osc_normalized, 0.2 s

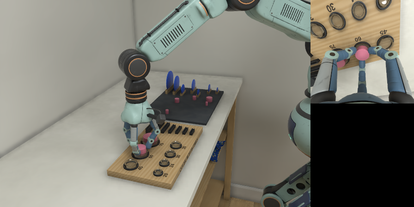R 477 392 48, 0 0 -100, 76 64 0, 33, tips 0 -25 146, 21 12 146, -21 12 146. Base. Camera 122 1093 504, 36 -85 -38, -93 -38 -4

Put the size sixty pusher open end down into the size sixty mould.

[0.000, 0.002, -0.011, 0.000, 0.000, 0.000, 0.58, 0.000, -0.009, 0.001, 0.012, 0.009, 0.006, -0.012, 0.000, 0.007, 0.000, 0.000, 0.000]
